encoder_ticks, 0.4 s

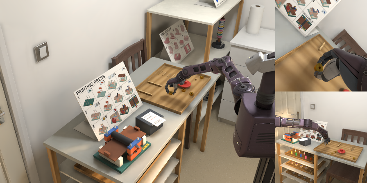R joints 71 90 -107 59 125 -23 -21, 357 -663 66, 1 -1 -100, 89 -45 1, 21, tips 13 22 104, 20 56 105, 5 56 105, -8 33 50, -18 33 45. Torso joints 636. Base. Camera 475 992 1153, 5 -83 -55, -100 -6 0
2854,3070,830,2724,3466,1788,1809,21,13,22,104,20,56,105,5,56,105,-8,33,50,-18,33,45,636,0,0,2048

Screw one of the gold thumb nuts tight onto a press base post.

2897,3067,912,2909,3109,1727,2097,6,14,36,101,19,51,103,5,49,103,-8,34,48,-18,35,43,636,0,0,2048
